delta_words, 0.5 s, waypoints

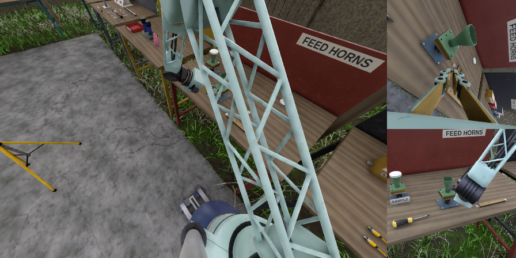R 158 594 667, 78 60 15, 62 -74 -26, 8. Camera 710, 0 84 55, 100 0 0

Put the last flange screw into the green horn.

R left 11 up 16 away 62 tipaway 26 cw 31 tipleft 11 close 8
